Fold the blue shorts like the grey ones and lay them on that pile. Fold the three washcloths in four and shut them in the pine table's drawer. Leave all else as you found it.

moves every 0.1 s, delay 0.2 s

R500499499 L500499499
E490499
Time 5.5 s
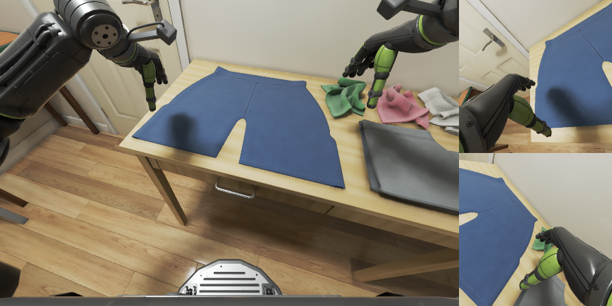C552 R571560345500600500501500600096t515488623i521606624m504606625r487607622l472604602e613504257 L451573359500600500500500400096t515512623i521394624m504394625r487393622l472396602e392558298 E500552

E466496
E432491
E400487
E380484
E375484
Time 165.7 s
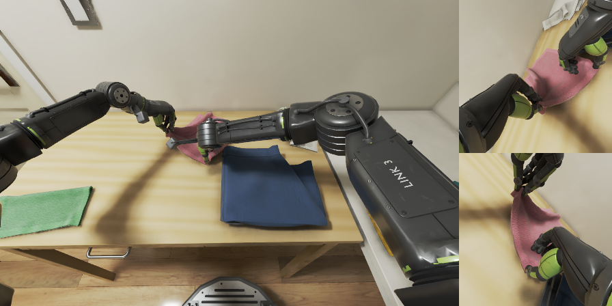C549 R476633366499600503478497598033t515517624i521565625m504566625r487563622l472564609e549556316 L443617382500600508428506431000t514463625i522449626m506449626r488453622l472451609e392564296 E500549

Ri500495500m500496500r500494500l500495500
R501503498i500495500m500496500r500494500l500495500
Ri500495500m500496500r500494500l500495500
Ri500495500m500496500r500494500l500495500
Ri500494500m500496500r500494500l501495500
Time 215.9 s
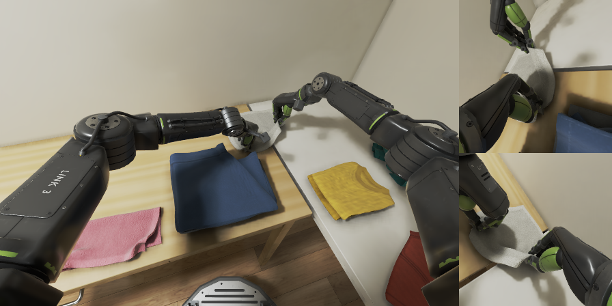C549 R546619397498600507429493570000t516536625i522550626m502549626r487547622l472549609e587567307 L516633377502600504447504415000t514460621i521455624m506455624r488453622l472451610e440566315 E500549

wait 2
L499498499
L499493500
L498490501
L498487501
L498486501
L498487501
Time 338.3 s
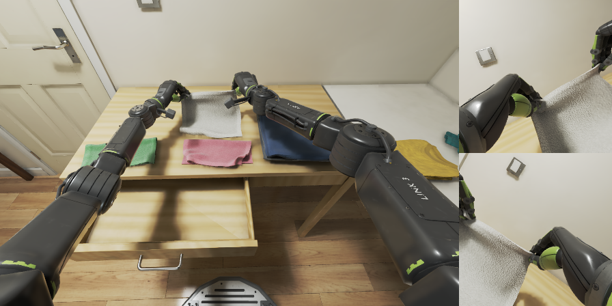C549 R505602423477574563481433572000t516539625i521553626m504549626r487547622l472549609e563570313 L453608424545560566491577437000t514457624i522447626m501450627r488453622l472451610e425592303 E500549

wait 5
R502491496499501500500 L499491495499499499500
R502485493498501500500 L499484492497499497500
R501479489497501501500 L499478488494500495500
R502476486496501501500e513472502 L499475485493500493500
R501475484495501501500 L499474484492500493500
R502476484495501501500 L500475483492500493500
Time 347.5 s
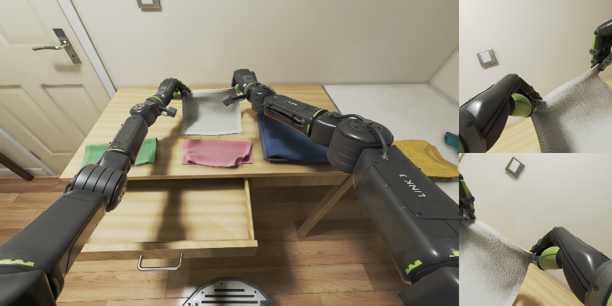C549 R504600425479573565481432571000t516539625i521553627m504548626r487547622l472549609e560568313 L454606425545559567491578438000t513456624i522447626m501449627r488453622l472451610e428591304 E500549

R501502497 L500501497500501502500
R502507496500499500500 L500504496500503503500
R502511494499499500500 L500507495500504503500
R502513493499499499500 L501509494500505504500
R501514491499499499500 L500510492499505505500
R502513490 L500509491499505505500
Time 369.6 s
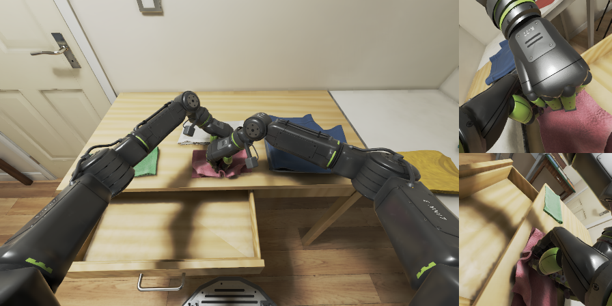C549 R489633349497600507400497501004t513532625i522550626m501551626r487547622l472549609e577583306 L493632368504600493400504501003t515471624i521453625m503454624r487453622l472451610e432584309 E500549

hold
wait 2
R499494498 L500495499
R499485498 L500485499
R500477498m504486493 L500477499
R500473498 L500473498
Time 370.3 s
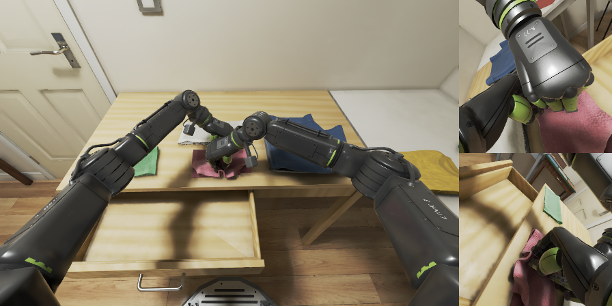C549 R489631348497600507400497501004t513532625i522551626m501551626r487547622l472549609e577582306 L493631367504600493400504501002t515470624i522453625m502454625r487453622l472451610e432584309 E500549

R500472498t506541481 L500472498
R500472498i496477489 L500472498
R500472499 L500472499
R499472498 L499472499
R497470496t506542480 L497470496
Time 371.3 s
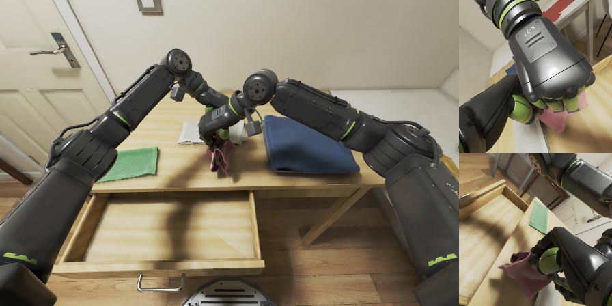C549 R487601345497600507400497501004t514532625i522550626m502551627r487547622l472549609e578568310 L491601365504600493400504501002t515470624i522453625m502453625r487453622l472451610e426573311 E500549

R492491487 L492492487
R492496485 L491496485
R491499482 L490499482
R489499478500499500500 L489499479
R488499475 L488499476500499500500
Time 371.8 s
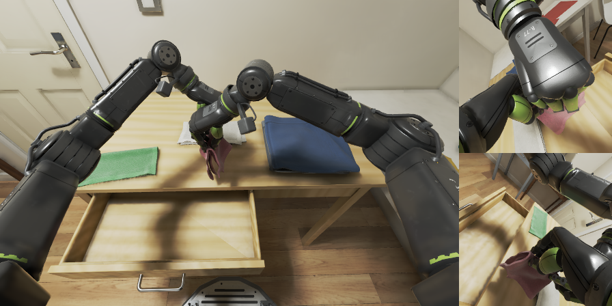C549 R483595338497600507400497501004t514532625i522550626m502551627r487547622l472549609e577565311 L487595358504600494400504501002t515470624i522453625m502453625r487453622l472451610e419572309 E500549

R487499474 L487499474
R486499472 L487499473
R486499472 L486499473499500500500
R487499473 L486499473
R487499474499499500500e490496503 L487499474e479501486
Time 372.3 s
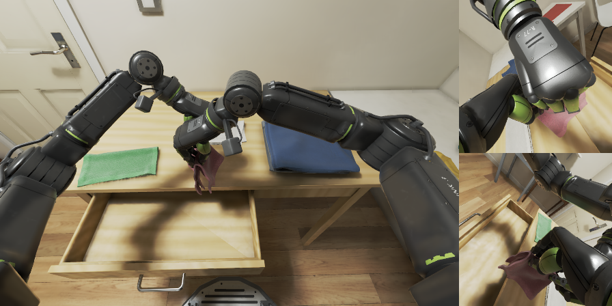C549 R476596325497600507400497501004t514532625i522550626m502551627r487547622l472549609e574565312 L480595345504600494400504500002t515470624i522453625m502453625r487453622l472451610e407577303 E500549

R488499475 L488499476
R489500478 L488500479
R489502479 L489502480
R489505480 L489505481
R489509480 L489509481
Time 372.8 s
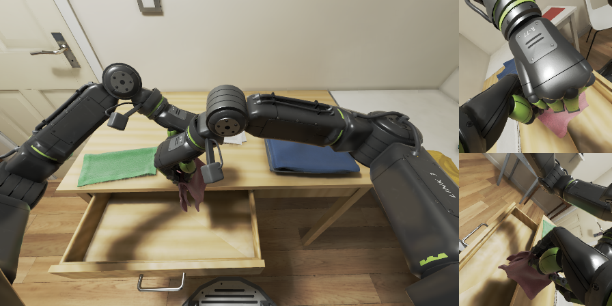C549 R469596313497600507400497500004t514532625i522550626m502551627r487547622l472549609e569564313 L473596332504600493400504500002t515470624i522453625m502453625r487453622l472451610e396578295 E500549

R489512481 L489512482
R490514482 L489515482500499500500
R490517482 L489517483
R490519482 L490519484
R490520483500499500500 L490520484
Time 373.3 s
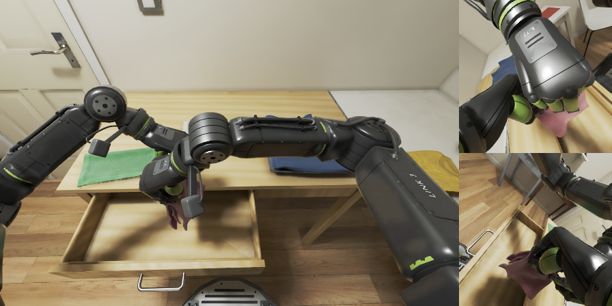C549 R462603302497600507400497500004t514532625i522550626m502551627r487547622l472549609e561568314 L466603322504600493400504499002t515470624i522453625m502453625r487453622l472451610e386581283 E500549

R491520485 L491520485
R492518487 L492518488
R495514490 L494514491
R497510493 L496510493
R499505495
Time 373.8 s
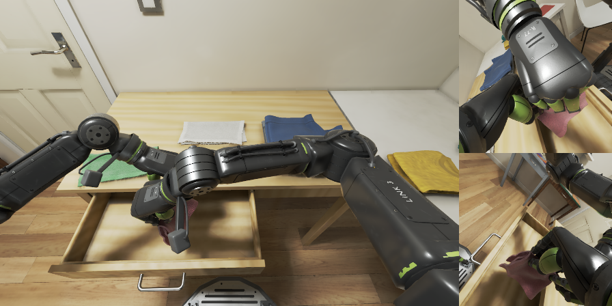C549 R457614296497600507400497499004t514532625i522550626m502551627r487547622l472549609e556575313 L461614315504600493400504499002t515470624i522452625m502453625r487453622l472451610e380583274 E500549

hold
L501499500
hold
hold
hold
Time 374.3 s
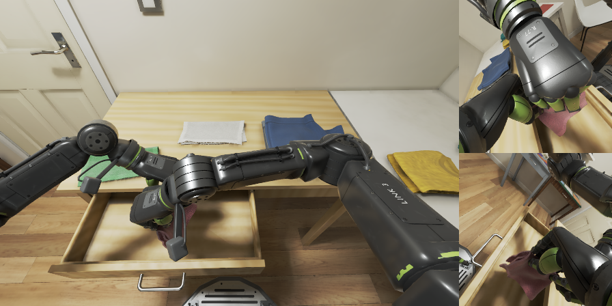C549 R456615295497600507400497499004t514532625i522550626m502551627r487548622l472549609e555576312 L460615314504600493400504499002t515470624i522452625m502453625r487453622l472451610e379583272 E500549

hold
hold
hold
hold
hold
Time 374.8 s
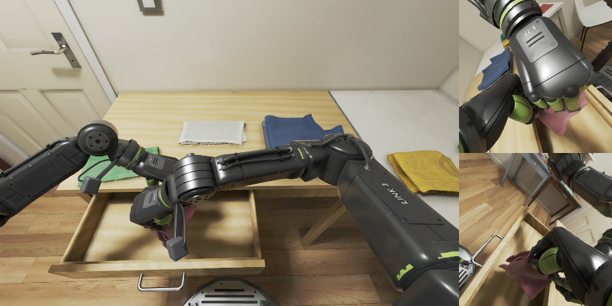C549 R456615295497600507400497499004t514532625i522550626m502551627r487548622l472549609e555576312 L460615314504600493400504499002t515470624i522452625m502453625r487453622l472451610e379583272 E500549

hold
R497501500500500504500 L497501500500500504500
R493502500500500508500 L492503500500500508500
R490505501500500511500 L489505501500500511500
R487506501500500513500m503485492 L486508501500500514500
R486508501500500515500 L485510501500500515500
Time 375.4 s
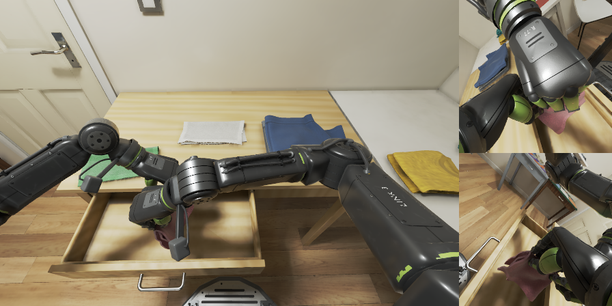C549 R454616295489599506401489499004t514532625i522550626m502551627r487548622l472549609e556579312 L457617314496600493400496499002t515470624i522453625m502453625r487453622l472451610e380583273 E500549

R485509501500501516500 L485511501500500515500
R486511501500501515500e505525487 L485512502500500515500
R486512501500500515500 L485512501500500515500
R486513501500500515500 L485514501500501515500
R486514500500500514500 L485515501500501514500
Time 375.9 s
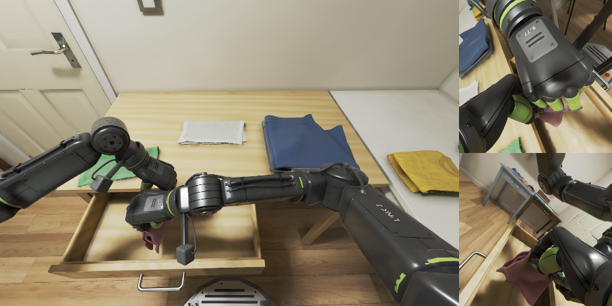C549 R444621296463593506407463499003t514533625i522551626m504552628r487548623l473549609e559592306 L448623315470595492405469499002t515470624i522453625m502454625r487453622l472451610e381582277 E500549

R488515500501500513500 L487515500500500513500
R489514500500501512500 L488515500501500512500
R492511500500501510500 L491512500501500509500t505462483
R494507499500500507500 L494508500500500506500
R497504499 L498503500500500504500
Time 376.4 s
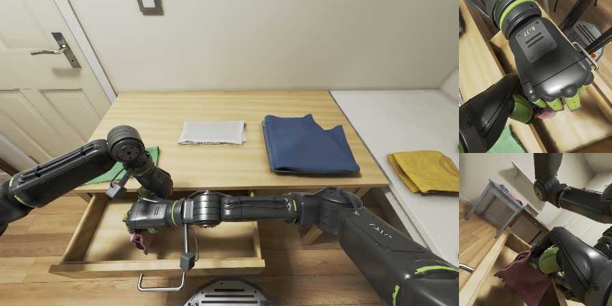C549 R436629297442581506418442500003t514534625i522552626m504553628r487548623l472549609e560604297 L439631316448585493415448499002t515470624i521453625m503454624r487453622l472451610e384583279 E500549

L500500499
hold
hold
hold
R501498499
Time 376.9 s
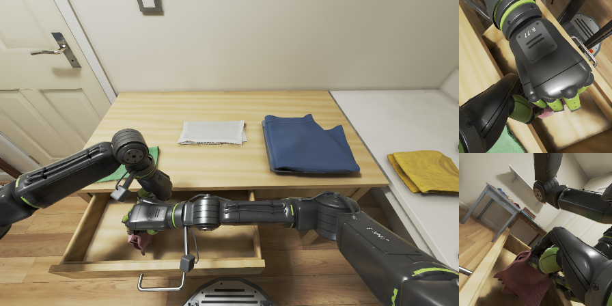C549 R435631297439579506421439499003t514534625i522552626m504553628r487548623l473549609e559606295 L437633316444583493417444499002t515470624i522453625m503454624r487453622l472451610e384583280 E500549

R501498499500500501500 L502500500
hold
hold
hold
hold
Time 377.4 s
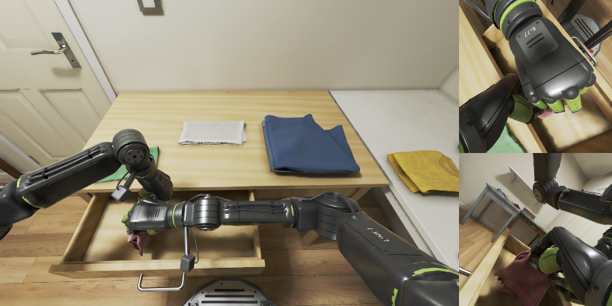C549 R435630297438578506421438499003t514534625i522552626m504553628r487548623l472549609e559607295 L438633316444583493417444499002t515470624i522453625m503454624r487453622l472451610e385584280 E500549

hold
hold
R503504498 L502504498
R505509496 L504509496
R508514494500500501500 L507513495500501501500
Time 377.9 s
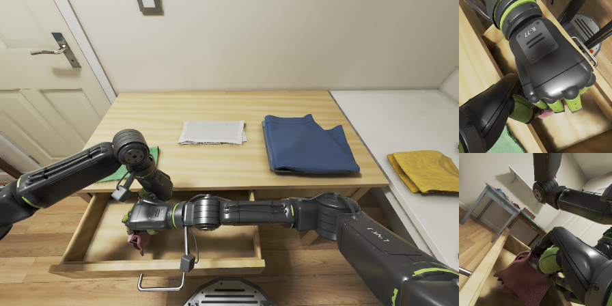C549 R435631297438578506421438499003t514534625i522552626m504553628r487548623l472549609e559607295 L438634316444583493417444499002t515470624i522453625m503454624r487453622l472451610e385584280 E500549

R510516494 L509515495
R513514496 L512513495
R515510497 L514510497
R518507498500501499500 L517507498
R520505498 L520505498500500499500
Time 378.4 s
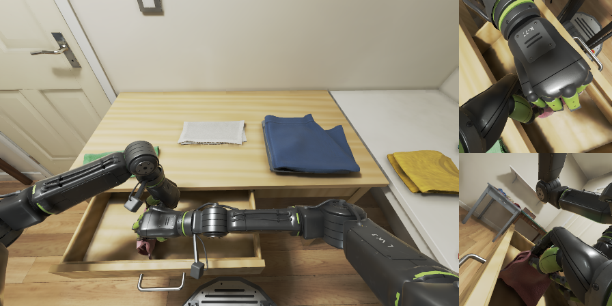C549 R440639295438578506422438499003t514534625i522552626m504553628r487548623l473549609e565610291 L443641314444582493418443500002t515470624i522453625m503454624r487453622l472451610e388588281 E500549

R521504498500500499500 L522504499500500498500
R522505498500500498500 L523504499500500498500
R522505499500500497500 L522504499501500498500
R521505499500500497500 L521504499501500497500
R520505499500500497500 L520504499500500496500
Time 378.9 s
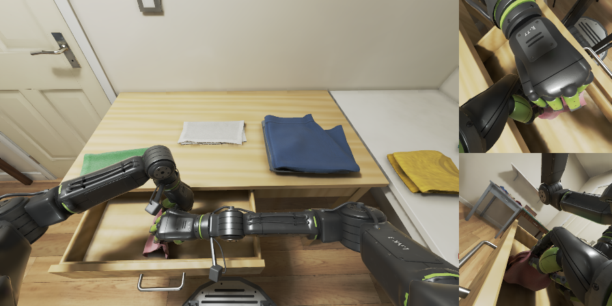C549 R450642294440580507420440500003t514534625i522552626m504553628r487548623l473549609e572609290 L453644314446584493416446500002t515470624i522453625m503454624r487453622l472451610e393592284 E500549

R519505499500500496500 L520505500500500496500e509504505
R520505500500499496500 L520505500500500496500
R520506500500499496500 L520505500500500496500
R519506499500500496500 L520506499500500496500
R519506499500500495500 L520506499501500495500
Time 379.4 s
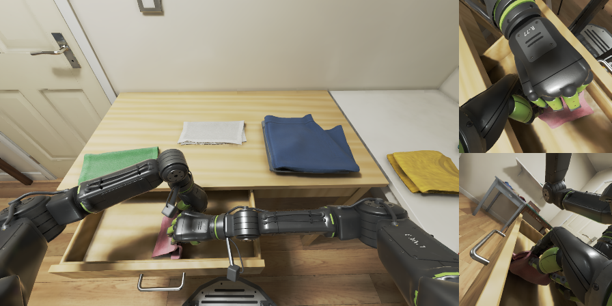C549 R461646295446584507416446499003t514534625i522552626m504553628r487548623l472549609e581605290 L464647314452587493412452500002t515470624i522453625m503454625r487453622l472451610e399596287 E500549

R519507499500500495500 L519506499501500495500
R519508499500500495500 L519506500500500495500
R519508500500500495500 L519507499500500495500
R518508500500500494500 L519507500501500494500
R518508499500500494500 L518507499501500494500
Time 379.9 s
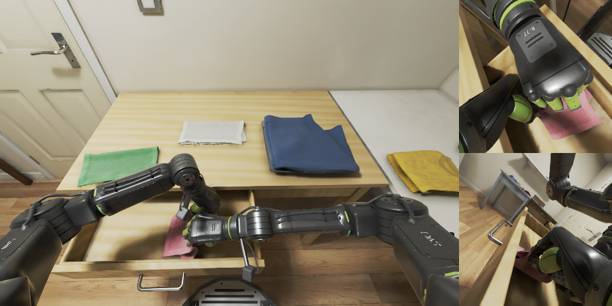C549 R472650295453588507412453500003t514534625i522551626m504553628r487548622l473549609e588600290 L475651314460591493409460500002t515470624i522453625m502454625r487453622l472451610e405600288 E500549

R519507499500500495500 L518506499500500495500
R519506499501500495500 L519505499500500495500
R519505499500500494500 L520505500500500494500
R519505500500500494500 L520504500500500494500
R519504500500500495500 L519504499501500495500m503510495
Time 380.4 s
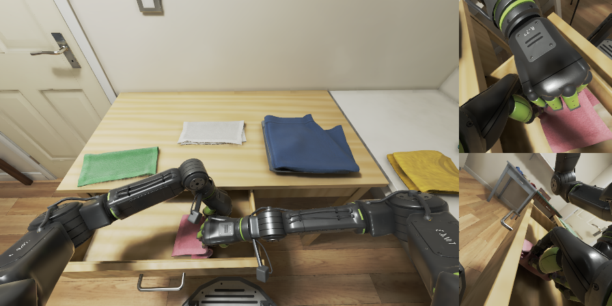C549 R482655295463592507407462500003t514534625i522551626m504552628r487548622l473549609e593595290 L485656314469595493405469500002t515469624i522452625m502453625r487453622l472451610e410604288 E500549

R518504499500500495500 L518503499501500495500
R516503499500500495500 L516502499500500495500
R512502499500500496500 L513501499500500496500
R508500499 L508501500
R504500499 L504500500500500499500
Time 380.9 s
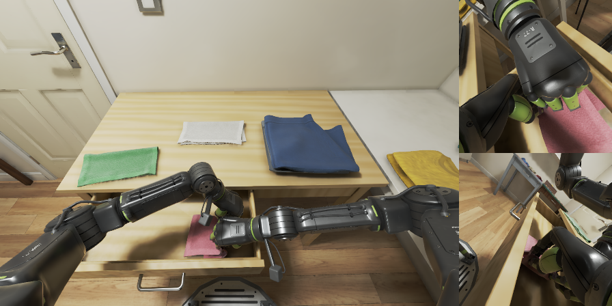C549 R492657295471595507404471500003t514533625i522551626m504552628r487547622l473549609e598590290 L495658314478597493402478500002t515469624i522452625m502453625r487453622l472451610e415607288 E500549

R501500499500500499500
hold
hold
hold
hold
L499499499
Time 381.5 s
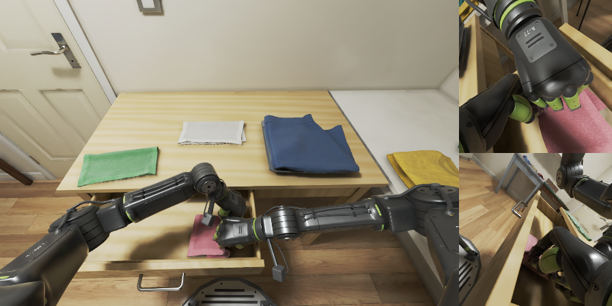C549 R494657295473596507404473500003t514533625i522551626m504552628r487547622l473549609e600589290 L497658314479598493402479500002t515469624i522452625m502453625r487453622l472451610e416608288 E500549

L498499499
R499500499
hold
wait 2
Rt505536484i497480491m500487493r500502500l499502501 Lt504467486i497517492m503507496r500498500l500498500
Rt503518493i499499499m500501497r500508500l498509501 Lt502484494i499500499m501495499r500492500l498490501
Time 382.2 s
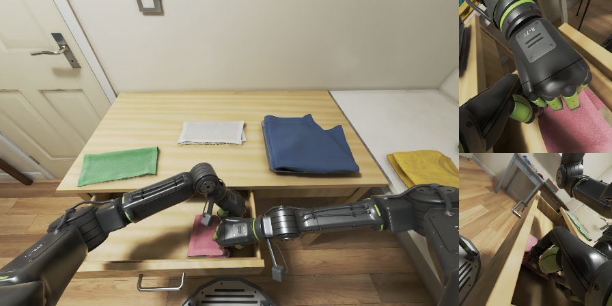C549 R494658295473596507404473500003t514533625i522551626m504552628r487547622l473549609e599589290 L497658314479598493402479500002t515469624i522452625m502453625r487453622l472451610e416608288 E500549

Rt502495499i499515500m501516498r500522500l499520501 Lt500504499i500483501m500481500r499478501l499479501
Rt502485499i500521499m502518499r500521501l501524500 Lt499513500i500476500m499478501r500477501l500478500
Rt501482500i499520498m502514498r501513499l502517499 Lt499517501i499478499m501483499r501486500
Rt500488500i500512499m501510499r501509499 Lt499511501i499487499m501488499r501491499l502493499
Rt500497500i500504500l500503499 Lt500503500i499496499m500495499l501496499
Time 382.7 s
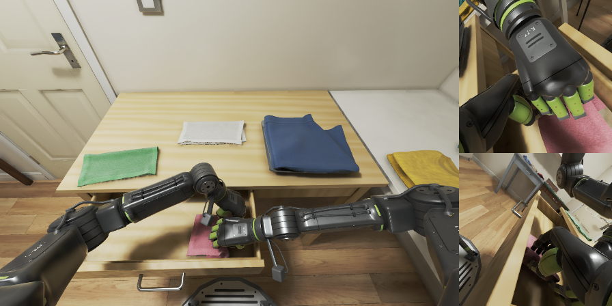C549 R494658295473596507404473500033t515522624i521571625m504569625r487569622l472574610e599589290 L497658314479598493402479500034t515478624i522429626m504430626r487430622l471428610e416608288 E500549

Ri500499500m500502500r500504500 Lt500499500i500501500
Rl500501500 Lr500499500
R500498499i500499500 Ll500499500
L500498499
R499498500
R499498500
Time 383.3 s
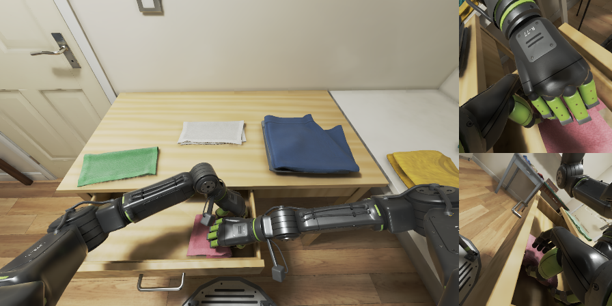C549 R494657295473596507404473500041t515519624i521574625m504574625r488575622l472577609e599589290 L497658314479598493402479500040t515481624i521426625m504425625r487425622l472423609e416608288 E500549

L500498500
R500498499
R500497499 L500497499
R500496499 L499496499500500499500
R499495499500500498500 L498495499500500497500
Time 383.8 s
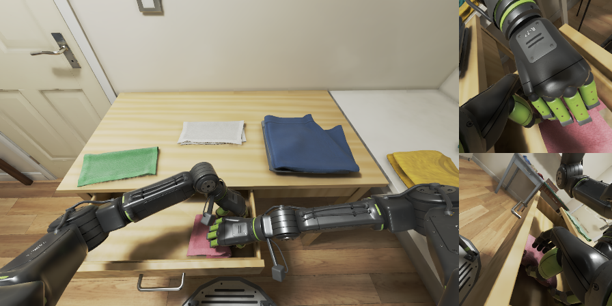C549 R494657295473596507404473500041t515519624i521574625m504574625r488575622l472577609e599588290 L497658314479598493402479500040t515481624i521426625m504425625r487425622l472423609e416608288 E500549

R498494499500500496500 L498494499500500496500
R498492499500500495500 L497492499500500496500
R498492499500500495500 L497491500500500496500
R498492499500500496500 L497491500500500495500
R496493500501500495500 L495492499500500495500
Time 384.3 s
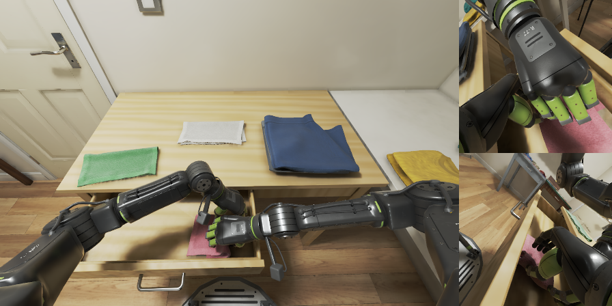C549 R493654295477597507403477500041t515519624i521574625m504574625r488575622l472577609e599587292 L496655314484598493401484500040t515481624i521426625m504425625r487425622l472423609e413607287 E500549

R493494500501500494500 L492494499500500495500
R490495499500500494500 L489495500500501494500
R487495498500500494500 L485495500500501493500
R485495499500500493500 L483495500500500493500
R482496499500500493500 L481496499500500494500
